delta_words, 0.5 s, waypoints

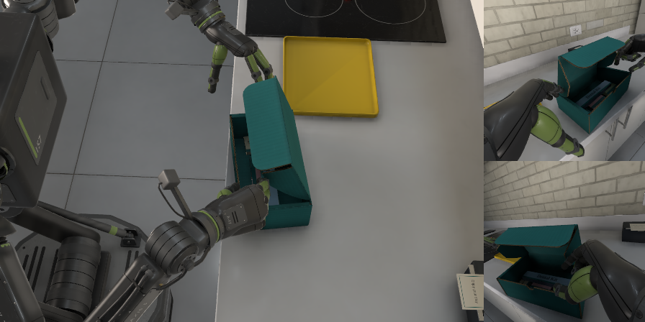R 14 909 603, 11 62 78, 96 -27 8, 17, tips 15 24 124, 15 70 126, 6 44 74, -10 40 66, -21 39 60. L -4 920 845, 5 83 -55, -91 26 31, 96, tips 15 12 123, 22 -106 124, 4 -106 126, -13 -107 122, -28 -104 102. Base. Camera 1023, 0 81 59, 100 0 0

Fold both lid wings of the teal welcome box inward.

R left 7 down 20 near 1 tipright 6 close 1t500500501i500500499m500500500r500500501l500501500 L left 5 down 24 away 1 tipnear 1 tipright 6t500500501i500502501m500500500r500500500l500500500 B500500500
